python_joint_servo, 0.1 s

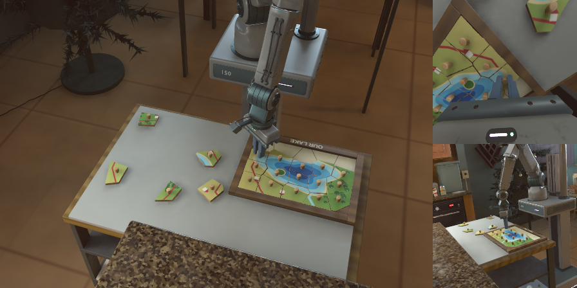R joints -33 38 -18 128 37 19 21, 428 119 825, -1 1 -100, -60 -80 0, 11. Torso joints 543. Base. Camera 1380 305 1864, -66 -22 -72, -32 95 0
arm.servo_j([-0.584, 0.667, -0.318, 2.230, 0.648, 0.339, 0.359])
arm.gripper.move(0.011)
torso.move(0.543)
base.move(0.000, 0.000, 0.000)

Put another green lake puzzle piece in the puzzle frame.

arm.servo_j([-0.582, 0.669, -0.316, 2.229, 0.649, 0.337, 0.358])
arm.gripper.move(0.030)
